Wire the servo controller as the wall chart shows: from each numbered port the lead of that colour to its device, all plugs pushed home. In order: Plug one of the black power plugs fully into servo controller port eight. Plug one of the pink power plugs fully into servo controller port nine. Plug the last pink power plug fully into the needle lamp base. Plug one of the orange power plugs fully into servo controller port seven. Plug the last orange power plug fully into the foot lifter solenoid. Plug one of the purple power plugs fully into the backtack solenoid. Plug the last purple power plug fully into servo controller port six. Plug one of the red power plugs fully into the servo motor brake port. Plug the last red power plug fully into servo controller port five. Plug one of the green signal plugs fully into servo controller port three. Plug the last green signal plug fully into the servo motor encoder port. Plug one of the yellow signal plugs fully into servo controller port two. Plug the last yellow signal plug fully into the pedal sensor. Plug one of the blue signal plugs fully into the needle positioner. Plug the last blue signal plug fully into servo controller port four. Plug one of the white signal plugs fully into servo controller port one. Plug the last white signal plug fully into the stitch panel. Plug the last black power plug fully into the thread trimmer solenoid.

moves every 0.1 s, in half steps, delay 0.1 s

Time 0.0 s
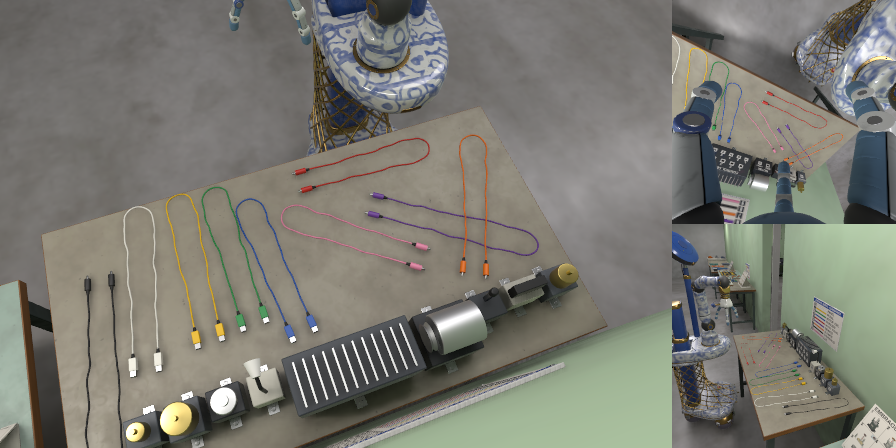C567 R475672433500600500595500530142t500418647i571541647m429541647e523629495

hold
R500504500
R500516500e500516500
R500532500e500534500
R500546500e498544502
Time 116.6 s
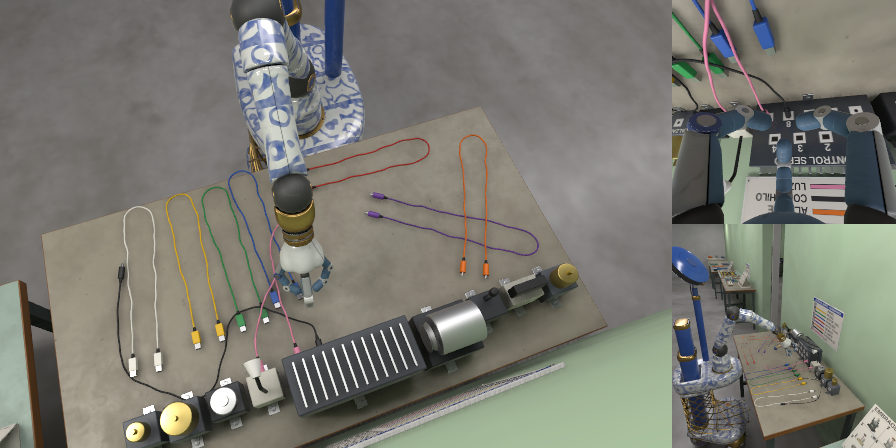C567 R495746316510584447592472473030t500476633i520511633m481511633e470658421

R601508533500516500500
R601508531500514500500
R601510531500514500500
R601512531500516500500
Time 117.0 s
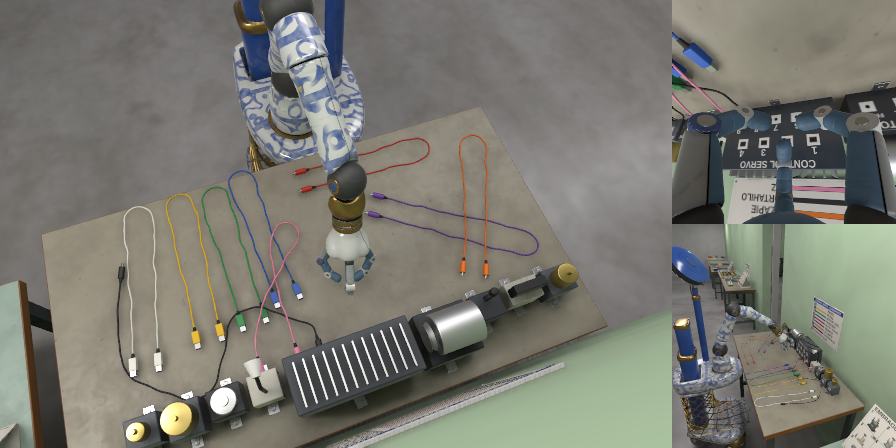C567 R516748323504584446589472463030t500477633i520511633m481511633e482658422

R601512531500516500500e543514483
R603512530500514500500
R600512529500514498500
R602514528500514498500
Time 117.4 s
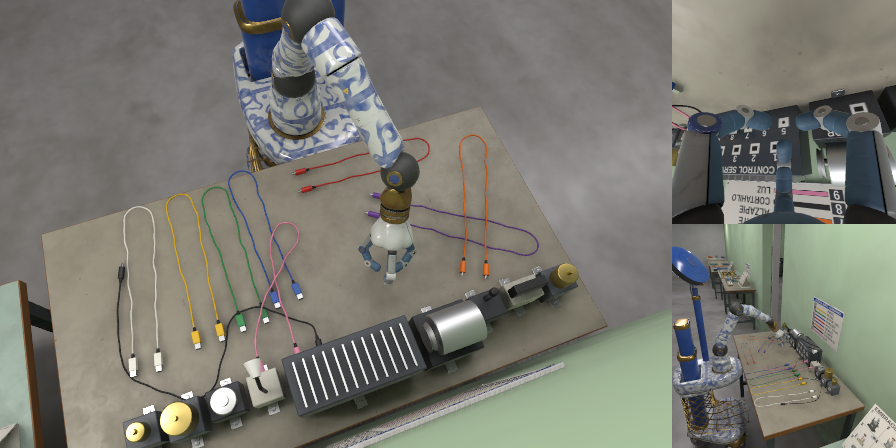C567 R537751329498584446584472454030t500477633i520511633m481511633e492660419

R600516527500516500500
R600518527500516500500
R602518526500514500500
R600520527500514500500
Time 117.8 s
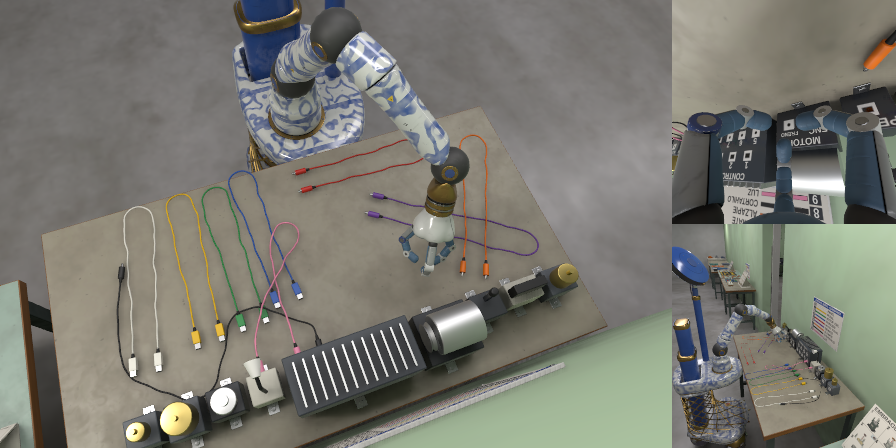C567 R559754335491584446578472444030t500477633i520511633m481511633e506666414

R598526523500514500500
R594532519500512498500
R569532511500510498500
R538528503
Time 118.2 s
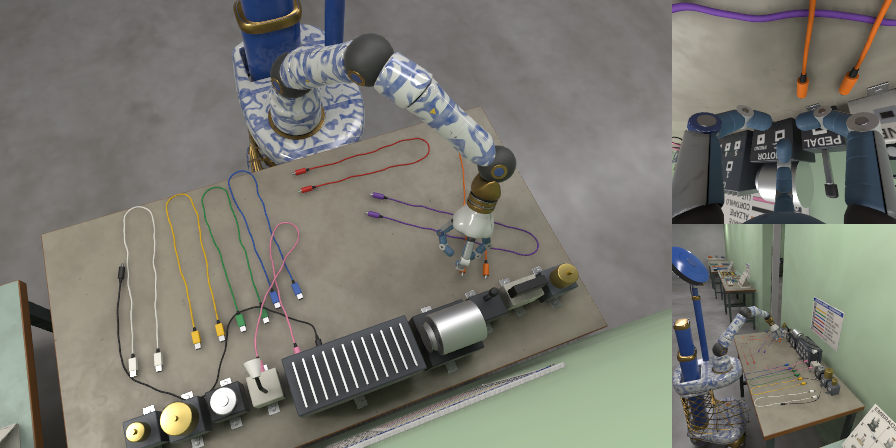C567 R580760340486584448572473436030t500477633i520511633m481511633e522678410

R516516499498502500500
hold
hold
hold
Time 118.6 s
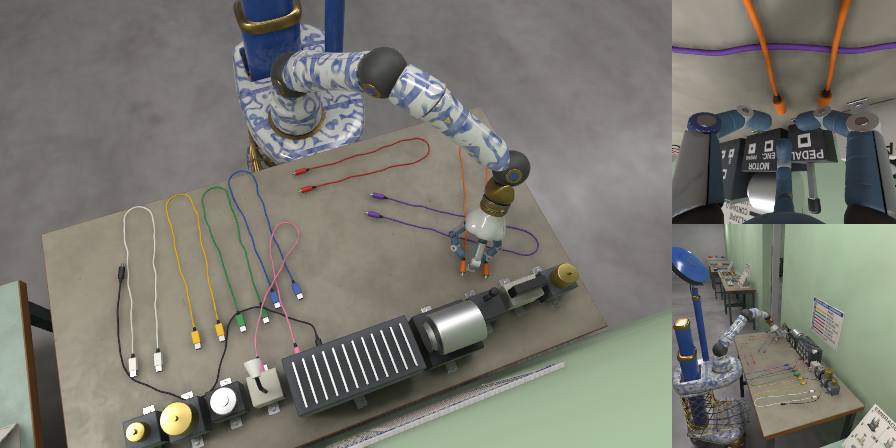C567 R585763341484584448570473434030t500477633i520511633m481511633e527683409

hold
Rm510494503
Rm511493503
Rm519489485
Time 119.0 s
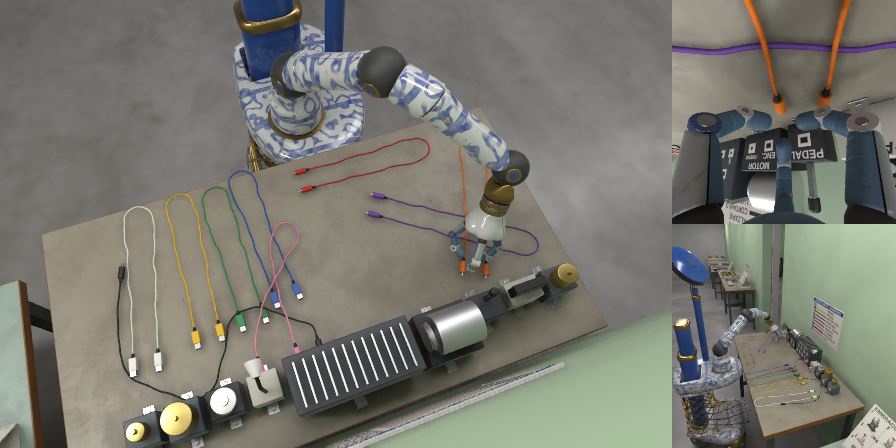C567 R585763341484584448570473434029t500476633i520511633m482510634e527683409

Rm519489483
Rm517490482
Rm513492480
Rm512493479
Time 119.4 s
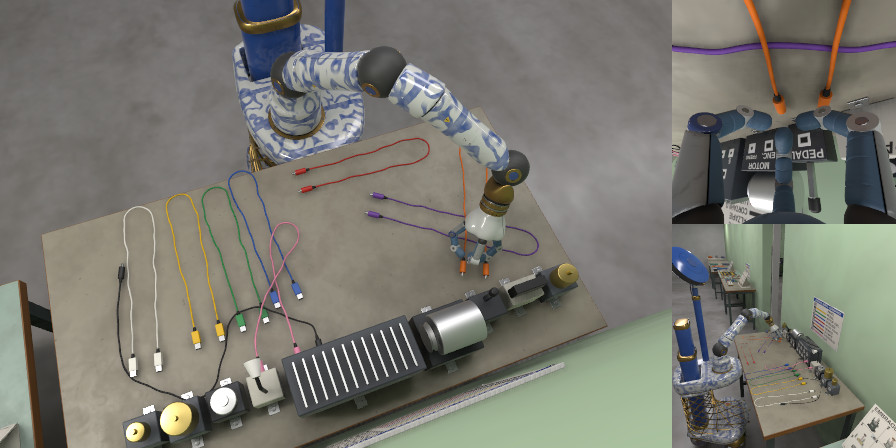C567 R585763341484584448570472434018t500477633i520511633m504497620e527683409

Rm509495481
Rm506497489
hold
hold
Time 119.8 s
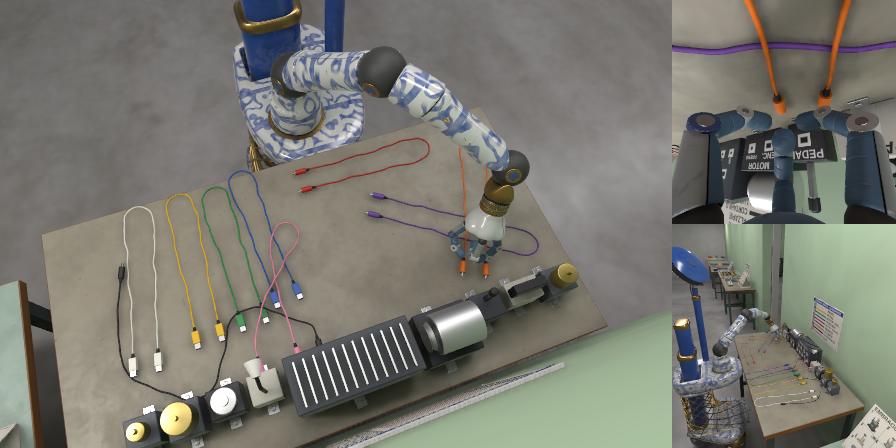C567 R585763341484584448570472434028t500477633i520511633m517490597e527683409

R494508496500486500500
R487516493500474500500
R487522493500474500500
R494526496500482500500
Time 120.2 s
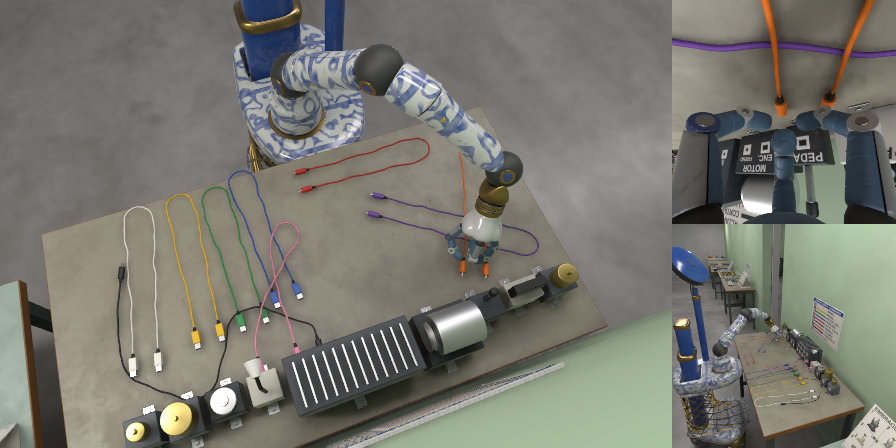C567 R584765340487584447574473439029t500477633i520511633m518490595e524681409

R496528498500490500500
R498522498
R500512500
hold
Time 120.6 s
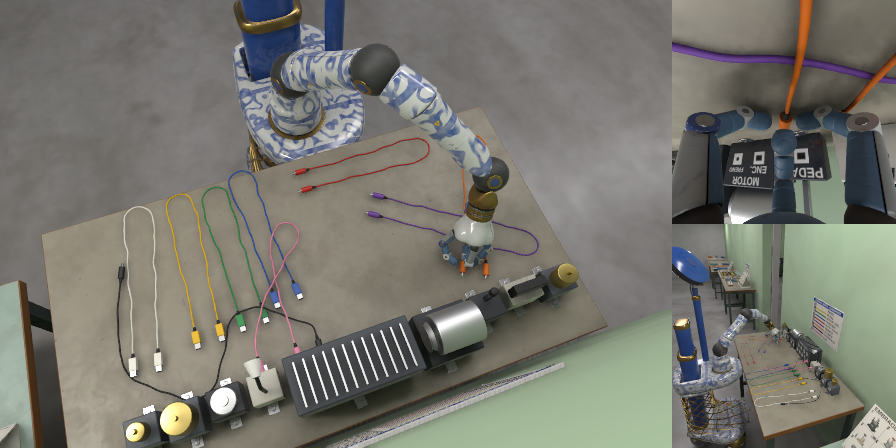C567 R583770339494584446581472448029t500477633i520511633m518490595e523680408

hold
Rt500501505i490494503
Rt500516507i489493503
hold
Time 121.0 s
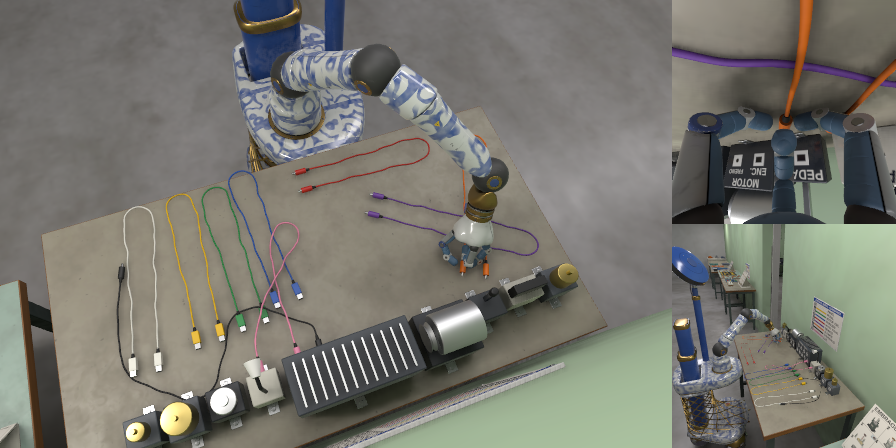C567 R583770339494584446581472448024t500479634i515509635m518490595e523680408

Ri495497500
Rt500504501i495493497
Rt500502500
Ri494491496
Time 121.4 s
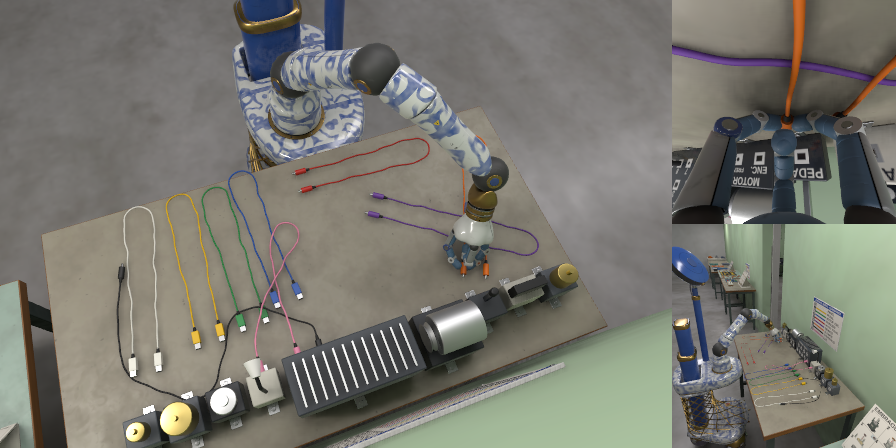C567 R583770340494584446581472448016t500490640i512511638m518490595e523680409

hold
Ri494492496
hold
hold
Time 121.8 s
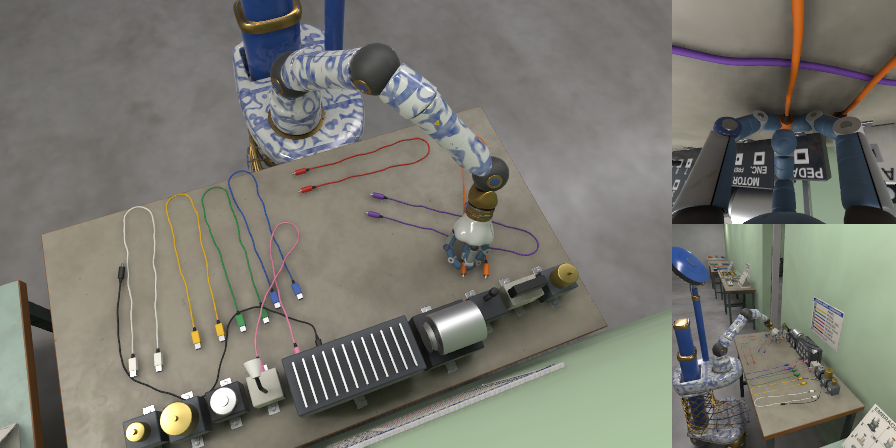C567 R583770340494584446581472448016t500489640i512510638m518490595e523680409

Rt500514499i487489498
Rt500517498i486489495
Rt500515497i486487493
Ri487482490
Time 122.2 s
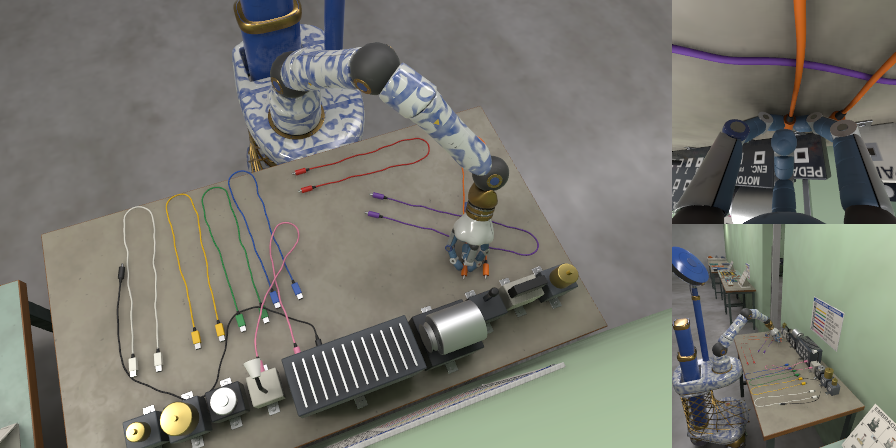C567 R583770340494584446581472448014t500494643i510515642m518490595e523680409

Rt500510496
Rt500510495
hold
hold
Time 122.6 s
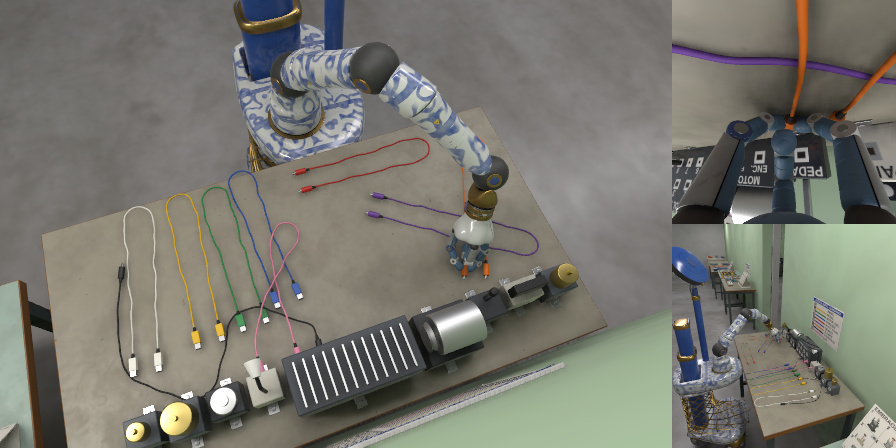C567 R583770340494584445581472448013t500495644i510515642m518490595e523680409

hold
R500500500
R500488504
R503474520
R502460532
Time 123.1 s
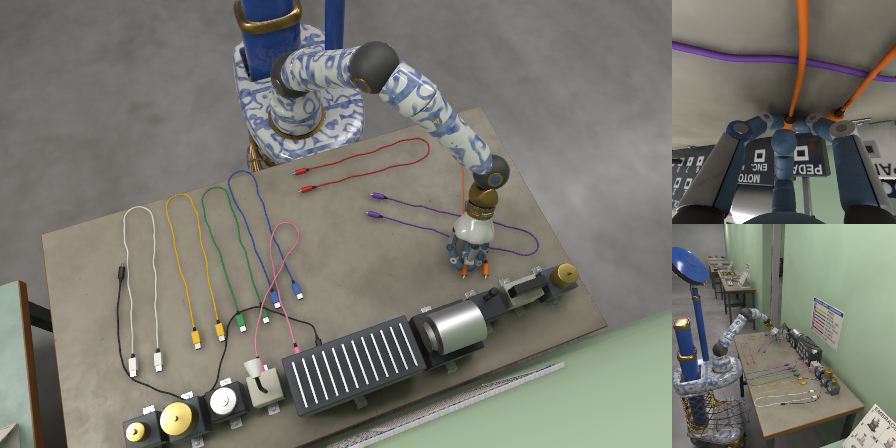C567 R583768340494584446581472448013t500493645i509514642m518490595e523679409

R486448521500498500500
R464442499500494500500
R439446483500490500500
R424454476500486500500
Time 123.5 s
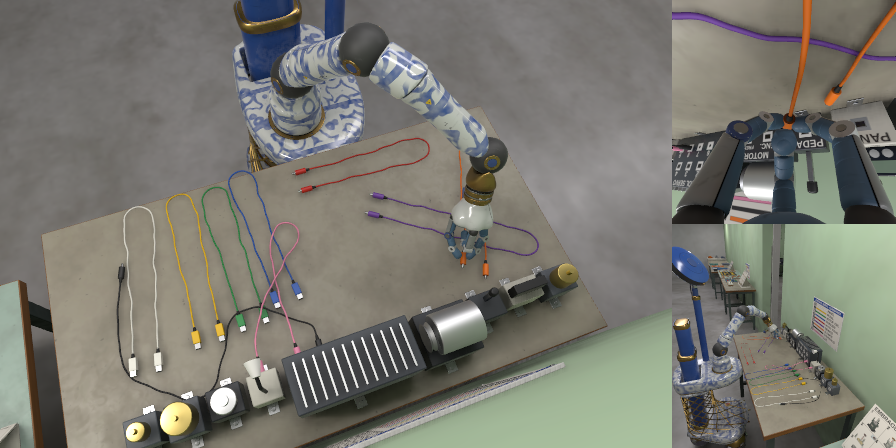C567 R578757343496584445582472451014t500493645i509514642m518490595e517672414

R414464472500484502500e427460512
R410472471500484502500
R405478469500484500500
R405482469500484500500
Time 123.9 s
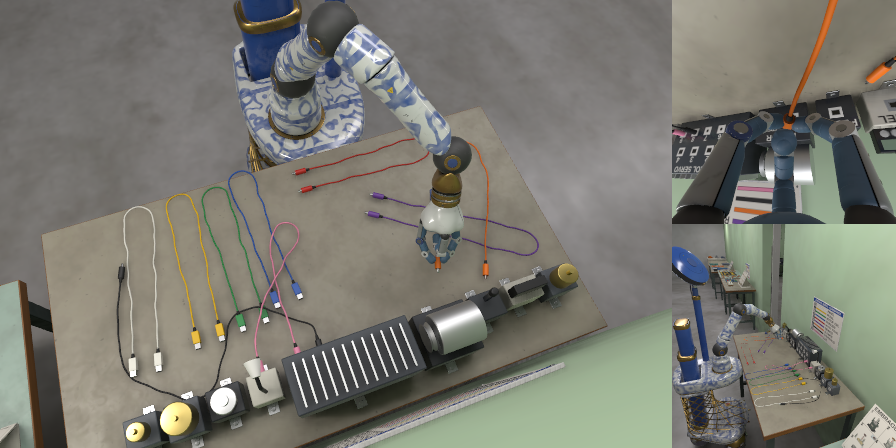C567 R560750337502583445588472461014t500493645i509514642m518490595e502664417

R407484469500482502500
R407486467500482502500
R405488467500484500500
R405490465500484500500
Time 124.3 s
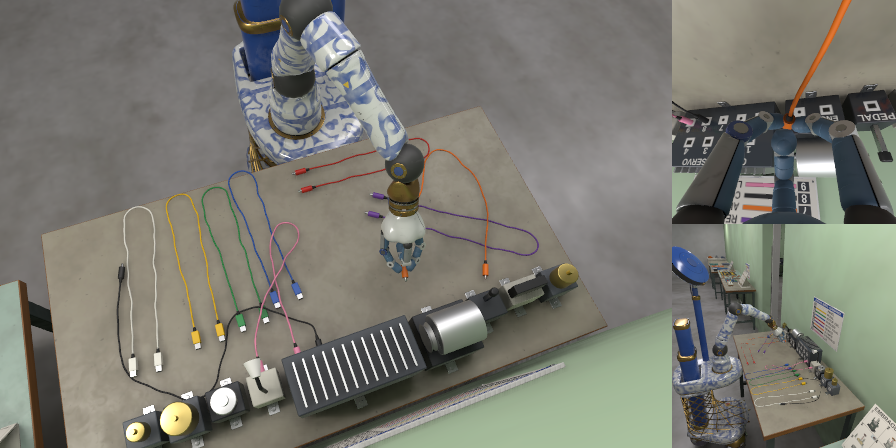C567 R543747331508583445592472471014t500493645i509514642m518490595e490659421

R407492465500482502500
R409494465500482502500
R409496461500482500500
R410496457500482500500
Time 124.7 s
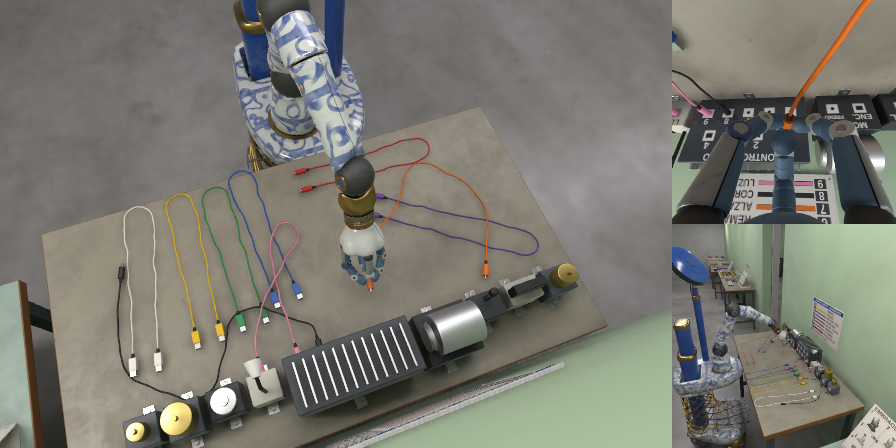C567 R521745323516583447595472485014t500493646i509514642m518490595e480657423

R412500452498484500500
R422502450498484500500e431524467
R449502460500488500500
R476502472500494500500
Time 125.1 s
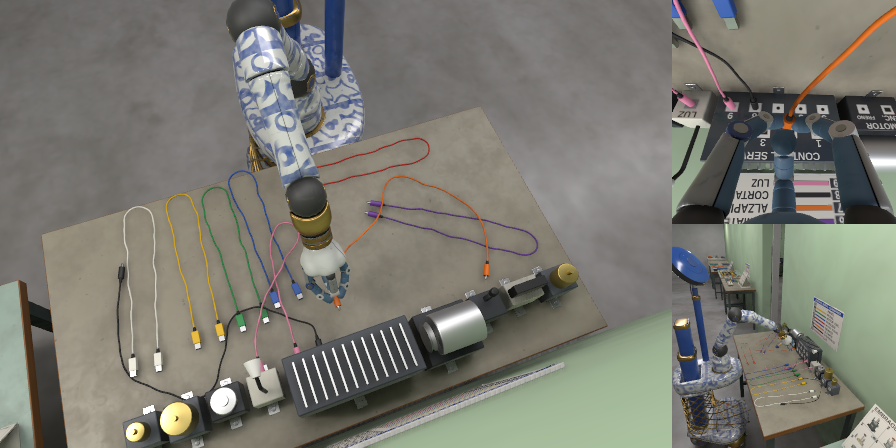C567 R504745312522583448596472496014t500493646i509514642m518490595e467661417

R497502486
hold
hold
hold
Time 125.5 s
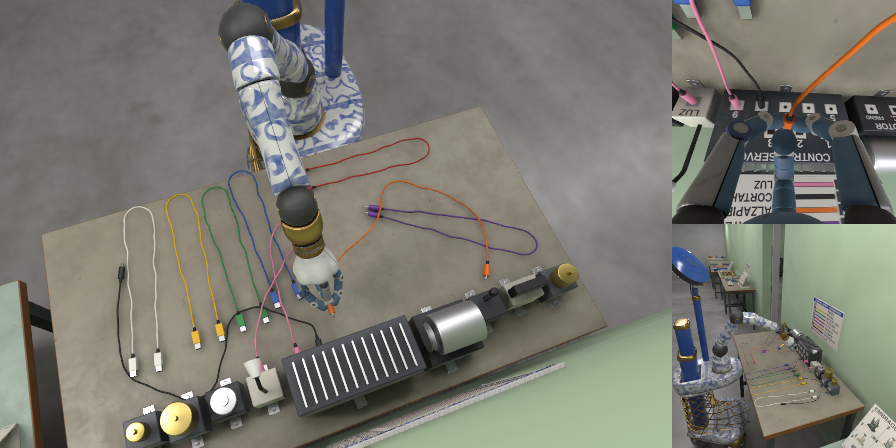C567 R502745310523583449596472498014t500493646i509514642m518490595e463663414

hold
hold
hold
R502498500
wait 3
R504518494500498500500
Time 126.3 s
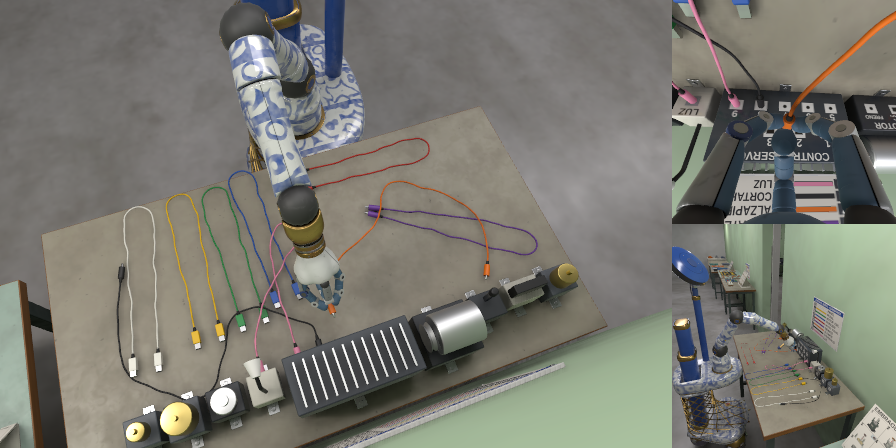C567 R502745310523583449596472498014t500493646i509514642m518490595e464663414

R509538485
R510554477500498498500
R512556477
R510548475
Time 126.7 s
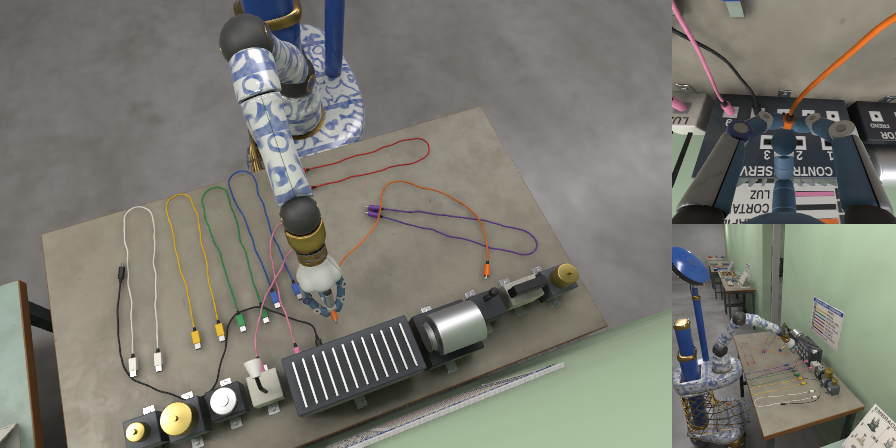C567 R504752307524583449596471499014t500493646i509514642m518490595e463666409

R510536475
R508520475
R508508477
R507502485
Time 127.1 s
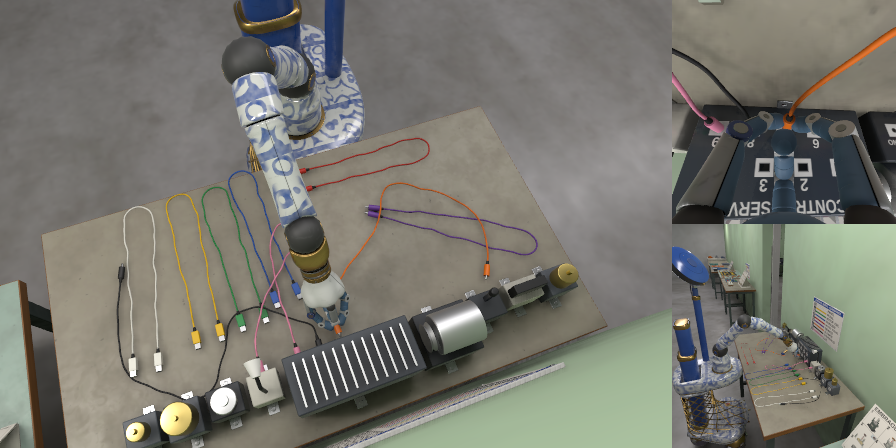C567 R506760302525583449596471499014t500493646i509514642m518490595e464671401

R503500492
R500498496498500500500
hold
hold
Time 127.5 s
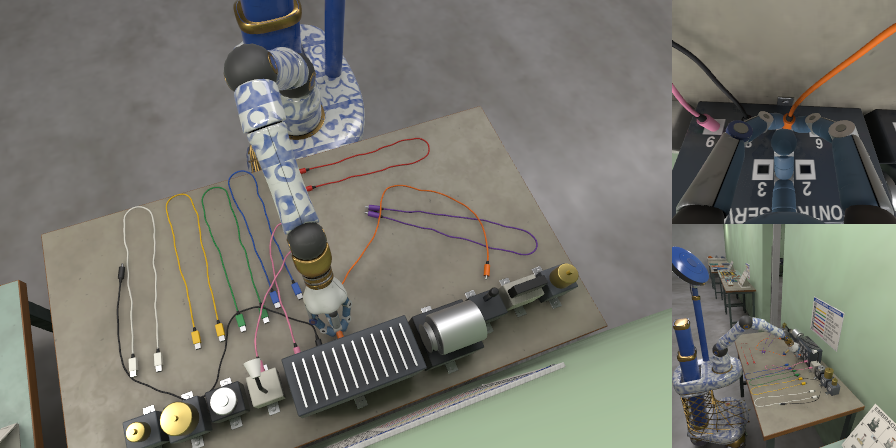C567 R507761299525582449596471499014t500493646i509514642m518490595e465672400

hold
hold
R498500500496502498500
R498500500494504496500
R500500498496502498500
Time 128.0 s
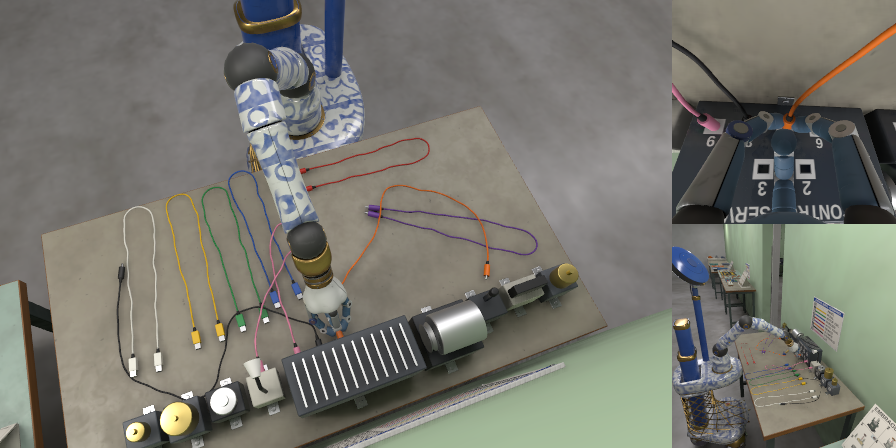C567 R507761299525581447596471499014t500493646i509514642m518490595e465672400

R502500494
R503500492
R504500494
R507500491
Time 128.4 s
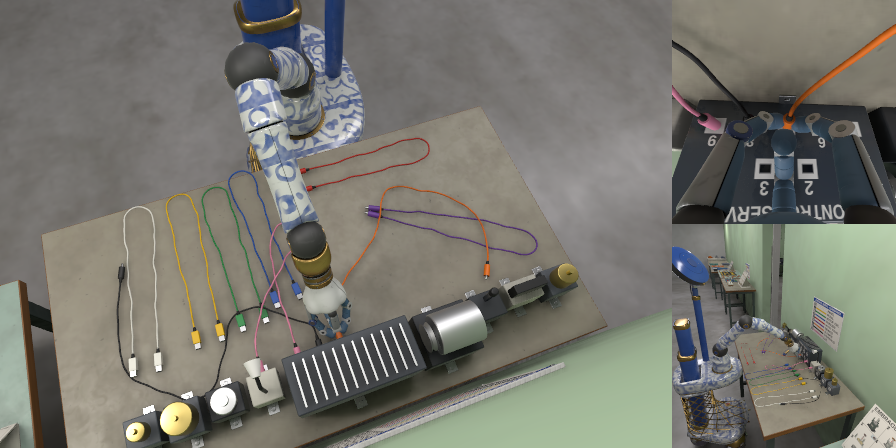C567 R507761298525580446595470499014t500493646i509513642m518490595e466672400

R509498487
R507498487
hold
hold
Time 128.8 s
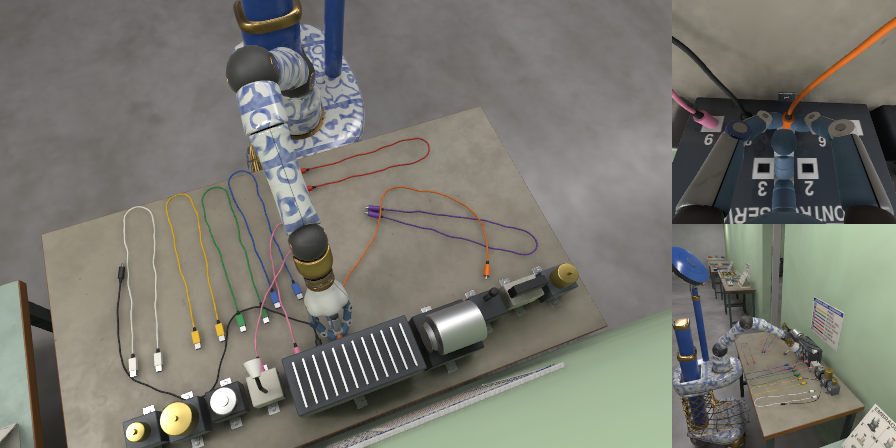C567 R508760297524581446595470498014t500491646i510512642m518490595e466673399

hold
Rt500485501i514507499
Rt500481501i517504500
Rt500481500i518504501
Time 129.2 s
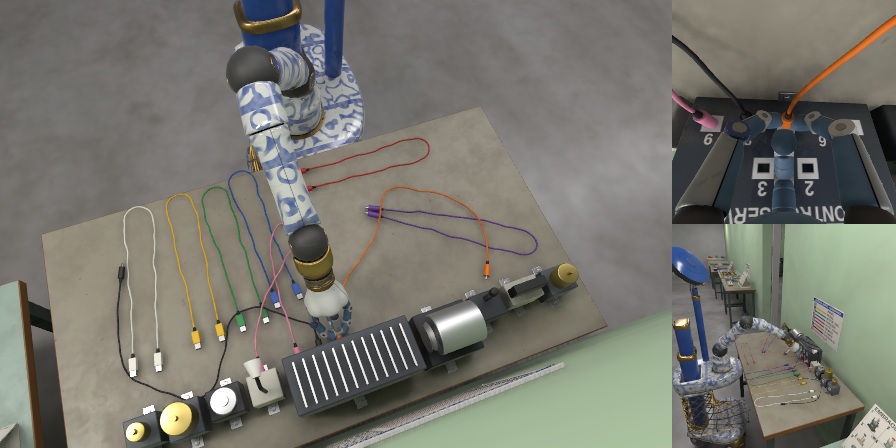C567 R508760297525580446595470499016t500489646i511511641m518490595e466673399

Rt500496497i512504503
Rt500505496i502502503
Rt500505497i497501502
hold
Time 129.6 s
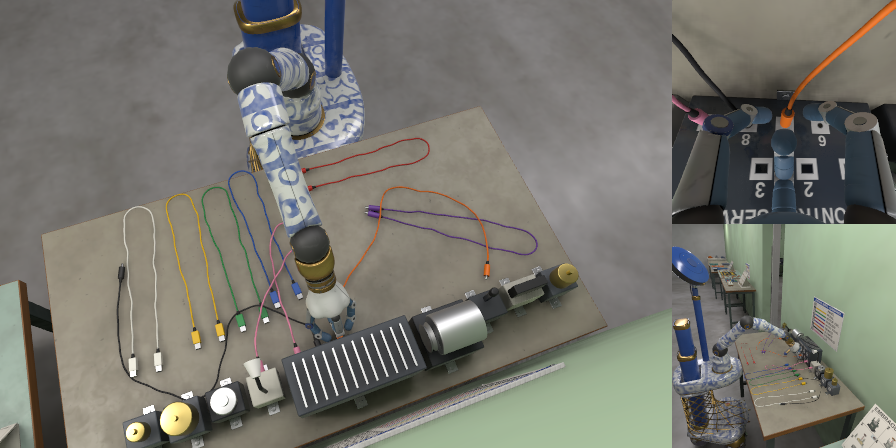C567 R509761296525580446595470499035t500477644i529517644m518490595e467673398

Ri497498501
hold
hold
R499500508504506502500i500499501
R495502516508510501500i500499501
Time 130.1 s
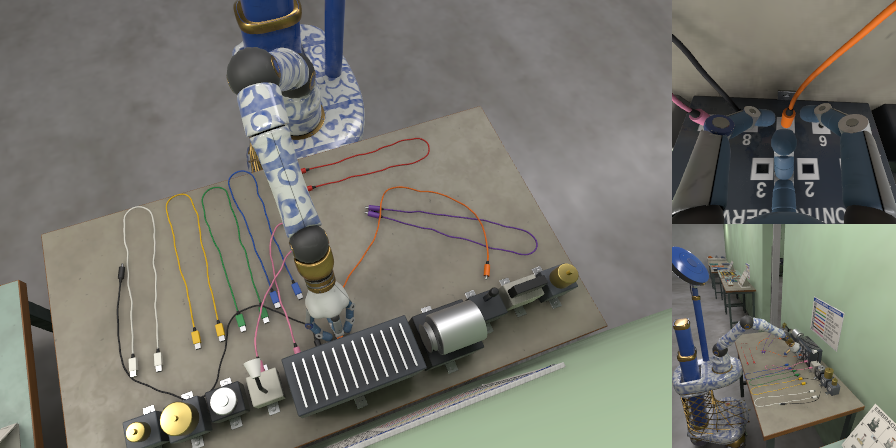C567 R508761296525580446595470499031t500480642i525515646m518490595e466673398

R498502520508510501500
R495502518508508501500
R499500510504504502500
hold
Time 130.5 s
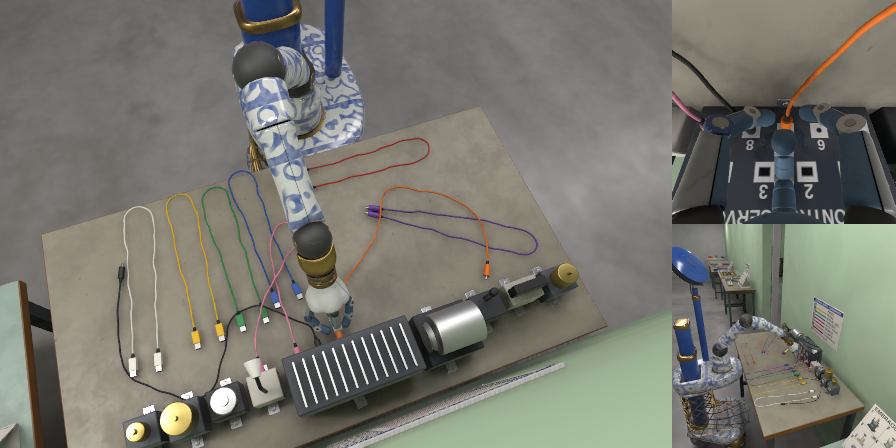C567 R507761300520583449595471491030t500480642i525514647m518490595e469671400

R498500500
hold
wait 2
Rt500516497i488493502
Rt500516499i483490497
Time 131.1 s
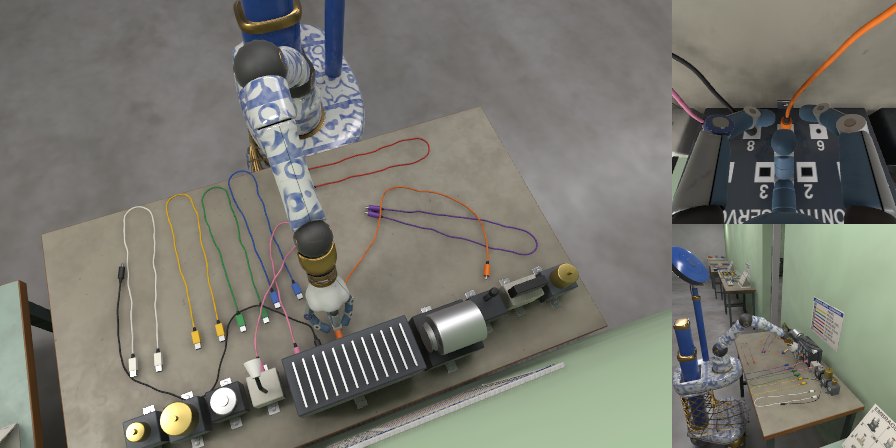C567 R507761300520584449595472490030t500480642i525514647m518490595e470671400

Rt500512500i481489495
Rt500503502i483490493
Rt500506498i480488489
Rt500511492i479486486
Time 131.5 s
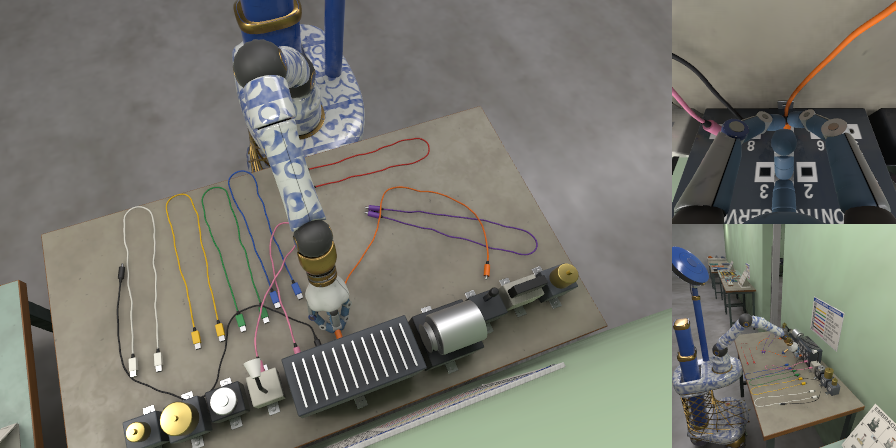C567 R507761301520584449595472490010t500492643i509506645m518490595e469671400

Rt500510492i479486482
hold
Rt500511492
Rt500514490i480486483
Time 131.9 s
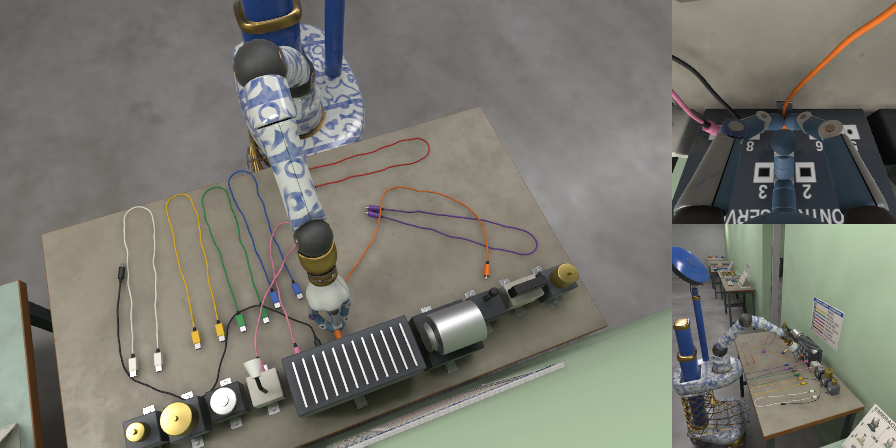C567 R507761301520584449595472490009t500491643i507505645m518490595e469671401

hold
hold
R500496496
R500492496
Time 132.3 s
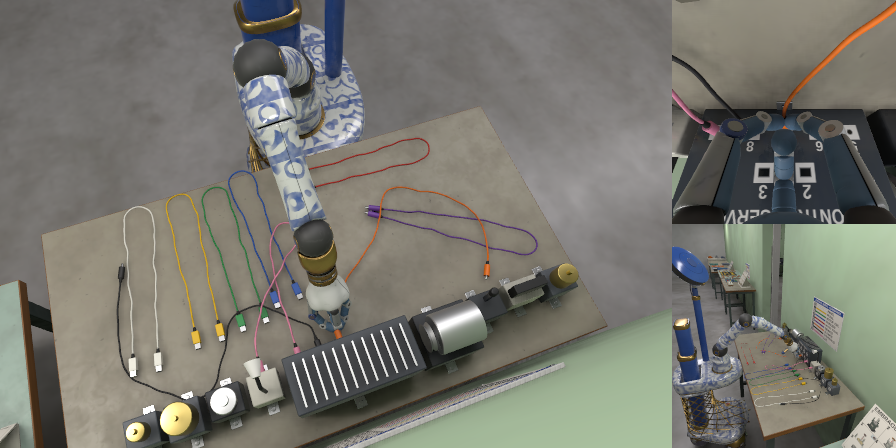C567 R507761301520584449595472490009t500492643i507506645m518490595e469671401

R502492494
R503496490
R505498488
R507498483
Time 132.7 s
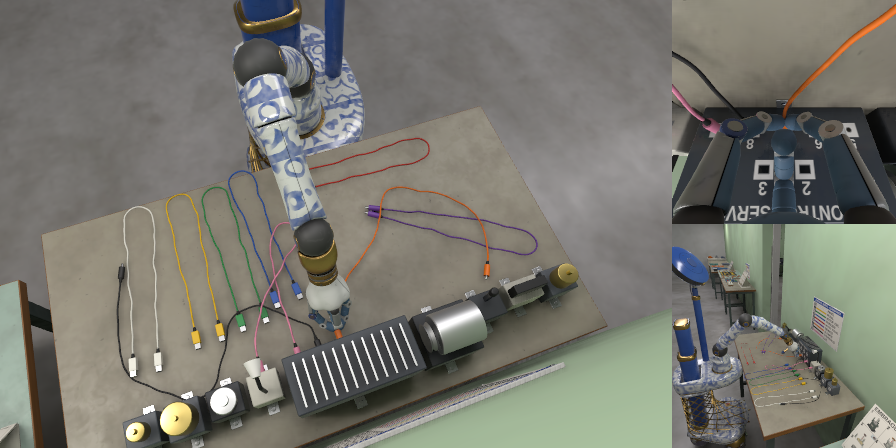C567 R507760301520584450595472490009t500492642i507506645m518490595e470671401

R509498481
R509498481
R507498485
Rt500508497
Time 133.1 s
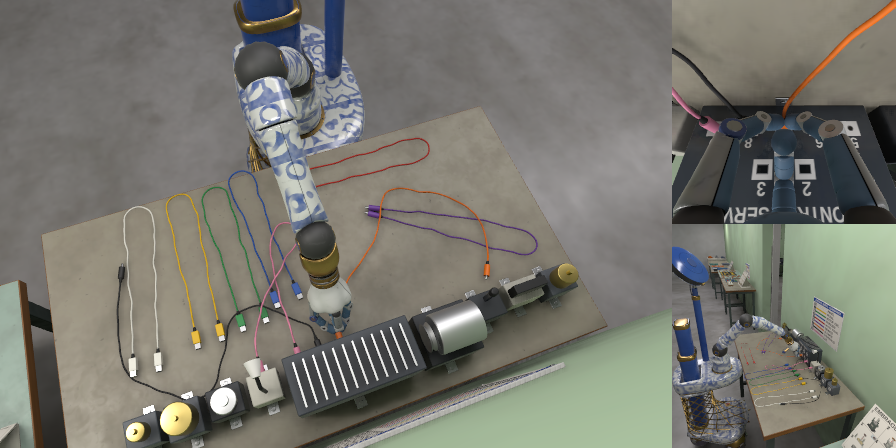C567 R508760300519584450595472490009t500491642i507505644m518490595e470672399

R507500485t500514493
R507500485t500520487
Rt500523484
Rt500525483
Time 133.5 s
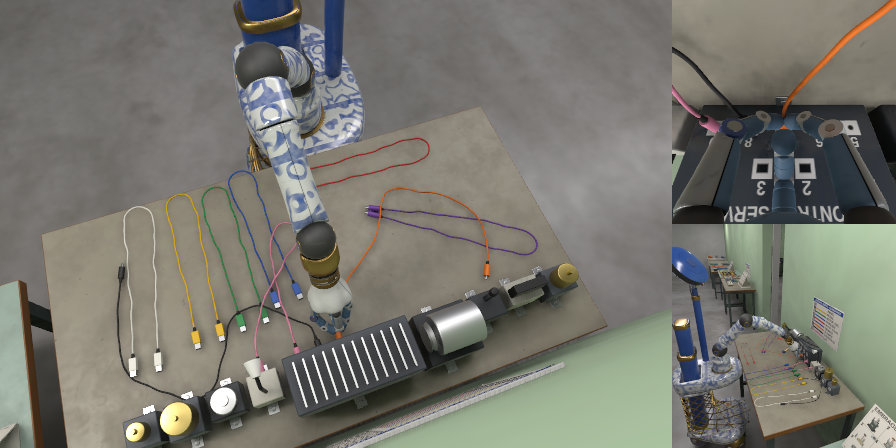C567 R508760300519585450596472489009t500491643i507505645m518490595e470672399

Rt500527481
hold
Rt500493501i495495495
Rt500484498i512505499
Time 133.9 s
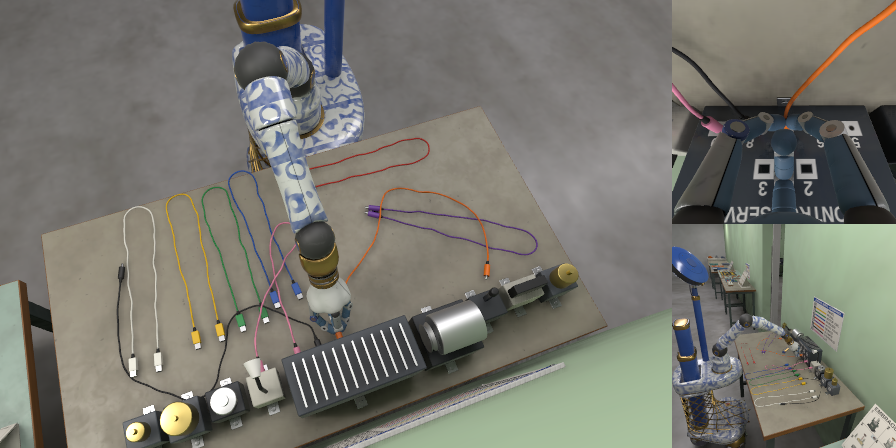C567 R508760300519585450595472489009t500494643i507507645m518490595e470672399

Rt500481500i513505498
Rt500482499i511508498
Rt500493498i516510501
Rt500503499i513508503
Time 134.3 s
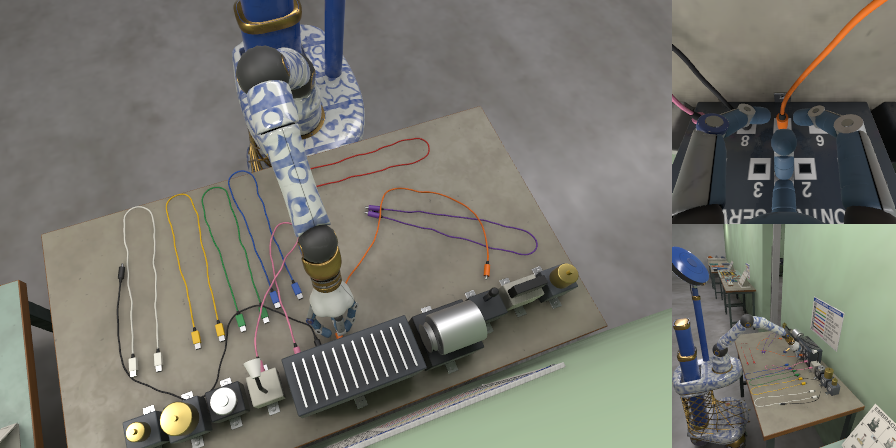C567 R509760298520584449595472490032t500472642i519511642m518490595e471672398

Rt500508500i508505504
Ri502501503
hold
hold
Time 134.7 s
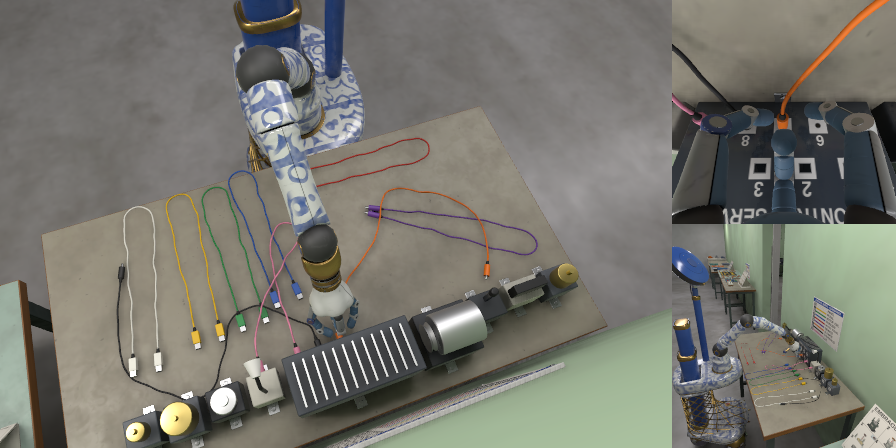C567 R509760298520584449595472490035t500479641i530517647m518490595e471672399

Rt500501500
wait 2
R498492504
R497482508
R493466519
R488456531
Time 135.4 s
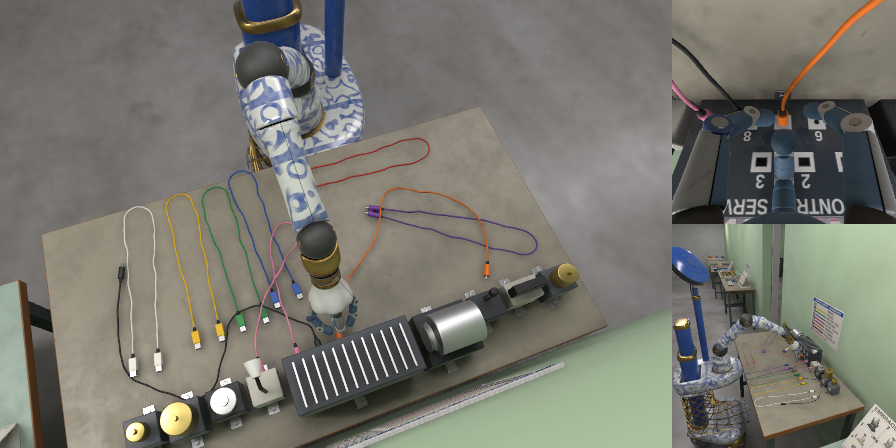C567 R509758299520584449595472490034t500480641i529517647m518490595e470671400

R484452547
R478454558
R480464558502500500500
R482474552
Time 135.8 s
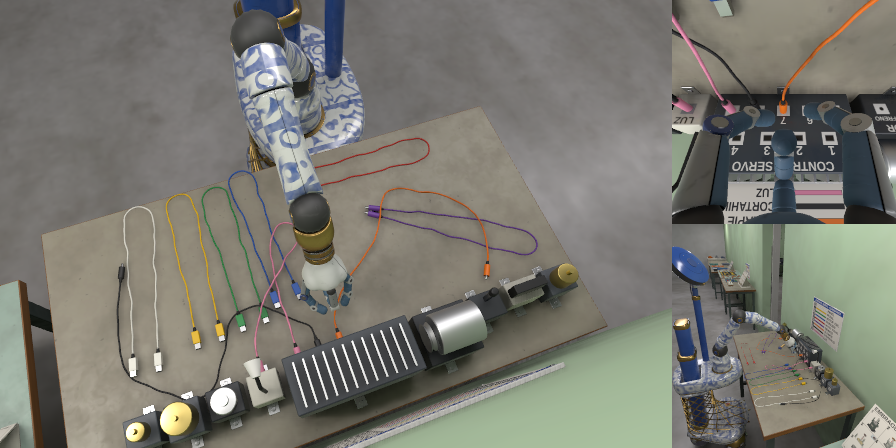C567 R505748309520583448595472490034t500480641i529517647m518490595e469664411

R487488537
R492496523
hold
hold
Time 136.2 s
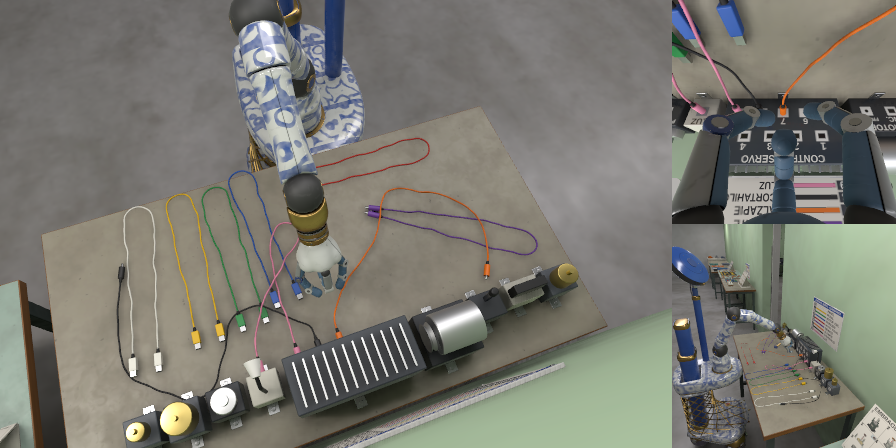C567 R503745316520584449595472490034t500480641i529517647m518490595e468660419

hold
R517496513500502500500t500500492i489493486m478513530
R538494525500506500500t500497491i491494486m466519535
R565496531500510500500
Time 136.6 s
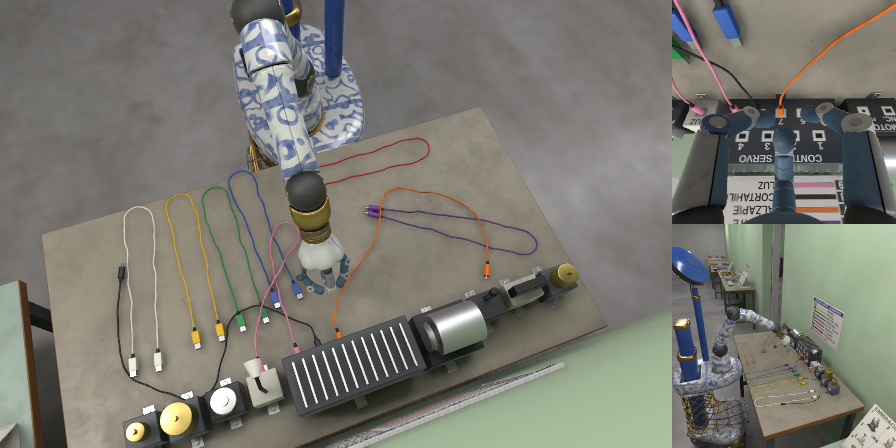C567 R505745318519584449595471489021t500480637i522513639m509495612e469659420

R582502530500510500500m477513513
R592506529500512500500
R594506529500512500500
R594508527500512500500
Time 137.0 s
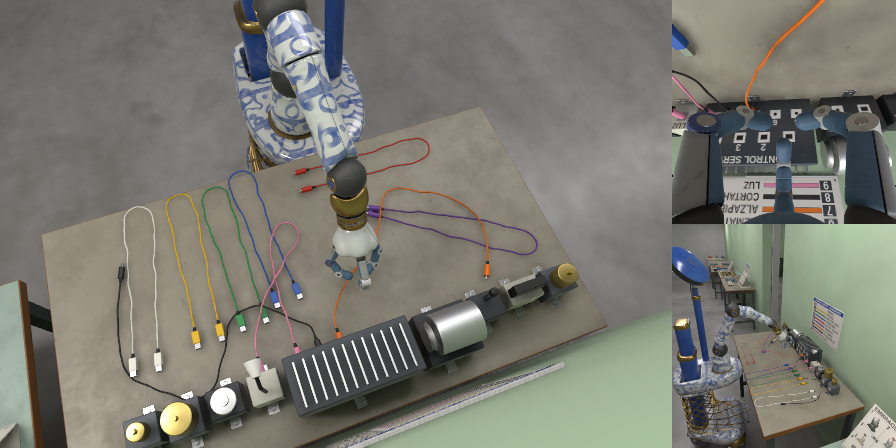C567 R520745324515584448594472482029t500477632i520511633m482510632e478657423

R594510525500512500500
R596510523500512500500
R596510523500512500500
R594512523500512500500
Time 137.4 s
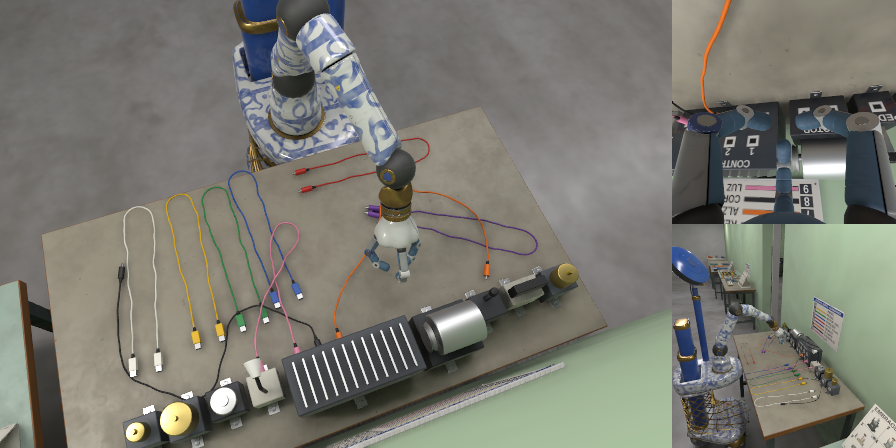C567 R542748330510584447592472473030t500477632i520511633m480511632e489659421

R594514521500512500500
R596516521500512500500
R596516519500512498500
R594516519498512498500
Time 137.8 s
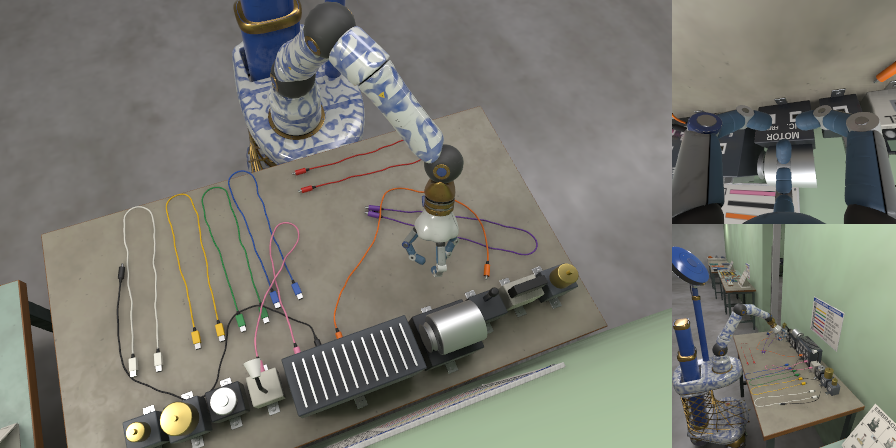C567 R563751334504584446589473464030t500477632i520511633m480511632e501664416

R594518519498512500500
R596522517500512500500
R593524515500510500500
R591530513498510498500
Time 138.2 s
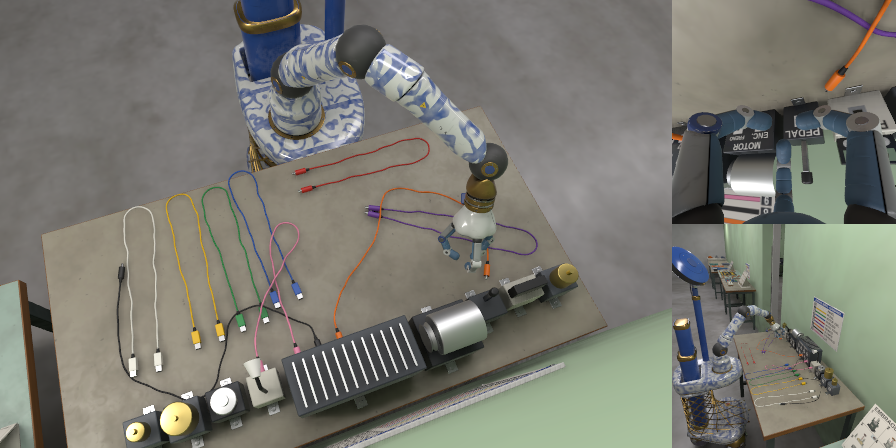C567 R583755338499584446586473456030t500477632i520511633m480511632e516673412

R585534510498510498500e569566483
R562534501500508500500
R534530495
R514516495498500498500
